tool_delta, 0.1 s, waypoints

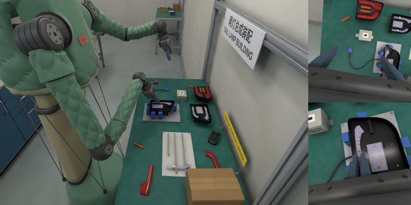R 24 742 1053, 57 82 -2, -4 0 -100, 7. L 112 494 1259, 35 93 -5, -14 0 -99, 110. Base. Camera 1616, 0 58 81, 100 0 0

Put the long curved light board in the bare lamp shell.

R499500501500500500504 L500500500500500500500 B500500500
